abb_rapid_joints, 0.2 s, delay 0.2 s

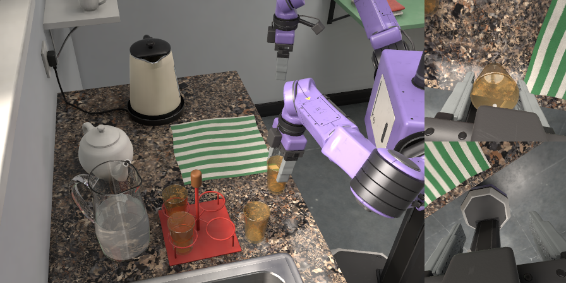R joints 152 45 58 114 -11 -110 92, 392 -164 1092, 0 0 -100, 0 -100 0, 94. L joints 139 46 62 130 -41 -94 125, 383 144 983, 16 6 -99, 37 -93 0, 59. Torso joints 674. Base. Camera 430 988 1764, 11 -76 -64, -99 -14 0
T_ROB_R: MoveAbsJ [151.6,44.7,58.5,113.6,-11.5,-109.7,92.1], vmax, fine, tool0;
T_ROB_R: g_MoveTo 94.0;
T_ROB_L: MoveAbsJ [138.6,46.3,61.6,130.2,-40.9,-94.1,124.6], vmax, fine, tool0;
T_ROB_L: g_MoveTo 59.0;
Set_torso [674.4];
Set_base [0.0,0.0,0.0];

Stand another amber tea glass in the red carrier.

T_ROB_R: MoveAbsJ [151.6,44.8,58.5,113.7,-11.5,-109.7,92.2], vmax, fine, tool0;
T_ROB_L: MoveAbsJ [140.5,46.3,62.0,128.9,-37.9,-95.8,123.7], vmax, fine, tool0;
T_ROB_L: g_MoveTo 50.6;
Set_base [0.2,0.0,0.0];
